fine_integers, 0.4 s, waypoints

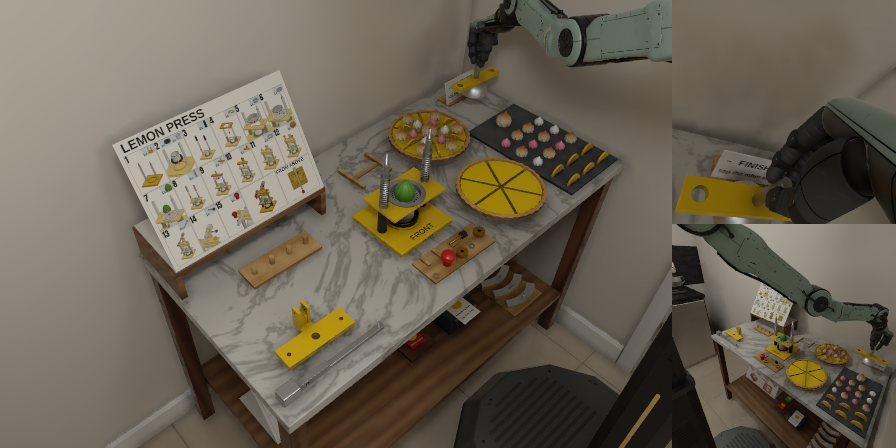R 769 -390 174, 0 -1 -100, 91 -42 0, 5, tips 20 44 149, 31 66 150, 8 70 151, -13 51 67. Base. Camera -173 969 1116, 54 -46 -71, -66 -75 -1
76905,-38971,17445,26468,16838,-70,486,2023,4364,14853,3094,6562,14975,830,6958,15071,-1345,5138,6741,0,0,0

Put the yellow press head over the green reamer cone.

76843,-38938,21627,26467,16839,-67,0,2116,5706,14438,2911,6044,14766,820,6141,14731,-1340,5056,6790,3,0,-3
